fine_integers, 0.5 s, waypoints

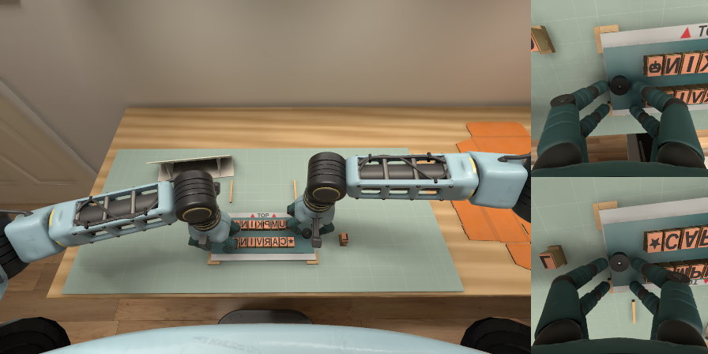R 356 -104 845, 1 1 -100, 9 100 1, 29, tips 18 -23 131, 19 23 131, -19 22 131, -19 -22 131. L 317 115 845, 0 0 -100, -9 -100 0, 28, tips 18 23 131, 19 -22 131, -19 -22 131, -19 22 131. Base. Head 0 57. Camera 123 0 1430, 54 0 -84, 0 -100 0
35552,-10430,84528,1335,31328,85,2898,1842,-2267,13109,1857,2252,13054,-1857,2193,13100,-1857,-2160,13053,31672,11513,84511,31349,-1375,-19,2847,1846,2258,13085,1857,-2209,13127,-1857,-2190,13124,-1857,2221,13075,0,0,0,1,10007

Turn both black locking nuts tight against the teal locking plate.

35506,-10408,84476,1147,31430,-56,2020,1842,-1767,13109,1857,1852,13154,-1857,1693,13100,-1857,-1760,13153,31645,11492,84544,31440,-1246,65,1968,1846,1858,13085,1857,-1708,13127,-1857,-1690,13124,-1857,1821,13074,5,2,0,3,10007
